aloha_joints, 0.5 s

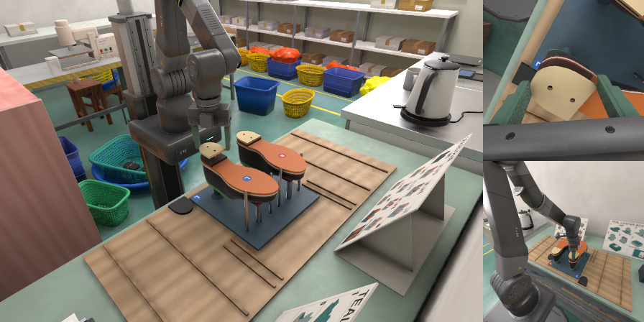R joints 8 23 109 0 48 46, 403 -112 201, 0 0 -100, 80 59 0, 78. Torso joints 505. Base. Camera 997 -575 650, -59 58 -56, 71 70 -3
[0.133, 0.395, 1.905, 0.002, 0.842, 0.801, 0.71, 0.505, 0.000, 0.000, 0.000]

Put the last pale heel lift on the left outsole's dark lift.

[0.133, 0.417, 1.915, 0.002, 0.812, 0.783, 0.68, 0.505, 0.000, 0.000, 0.000]
